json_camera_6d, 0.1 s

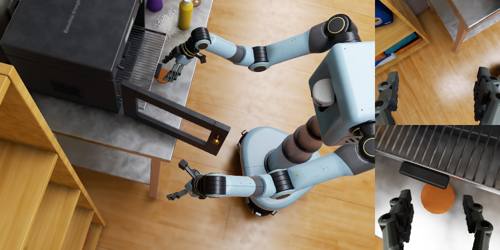R -88 -225 1742, -61 45 66, -18 -88 44, 75. L -24 220 1520, -47 13 87, 69 -56 46, 104. Camera 2580, 9 -36 -93
{"right": {"position": [-0.088, -0.225, 1.742], "rotation": [-0.776, -0.150, -0.613, -0.175, -0.882, 0.437], "gripper": 0.075}, "left": {"position": [-0.024, 0.220, 1.520], "rotation": [-0.552, -0.815, -0.177, 0.685, -0.565, 0.460], "gripper": 0.104}}

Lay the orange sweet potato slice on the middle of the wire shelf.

{"right": {"position": [-0.102, -0.213, 1.759], "rotation": [-0.774, -0.150, -0.615, -0.175, -0.883, 0.436], "gripper": 0.075}, "left": {"position": [-0.024, 0.220, 1.520], "rotation": [-0.552, -0.815, -0.177, 0.686, -0.565, 0.460], "gripper": 0.104}}
